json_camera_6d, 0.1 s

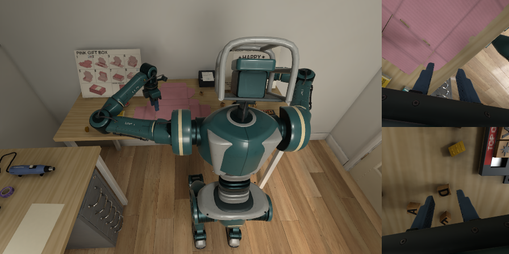R 285 -177 1192, 0 69 72, 25 70 -67, 42. L -193 -113 1018, 0 69 72, 53 61 -59, 42. Base. Camera 801, -1 -69 -72
{"right": {"position": [0.285, -0.177, 1.192], "rotation": [0.968, -0.183, 0.169, 0.249, 0.699, -0.671], "gripper": 0.042}, "left": {"position": [-0.193, -0.113, 1.018], "rotation": [0.846, -0.385, 0.368, 0.532, 0.610, -0.587], "gripper": 0.042}, "base": [0.000, 0.000, 0.000]}

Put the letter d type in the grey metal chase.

{"right": {"position": [0.283, -0.177, 1.197], "rotation": [0.969, -0.182, 0.169, 0.249, 0.704, -0.665], "gripper": 0.042}, "left": {"position": [-0.193, -0.113, 1.018], "rotation": [0.846, -0.386, 0.367, 0.532, 0.609, -0.587], "gripper": 0.042}, "base": [0.000, 0.000, 0.000]}
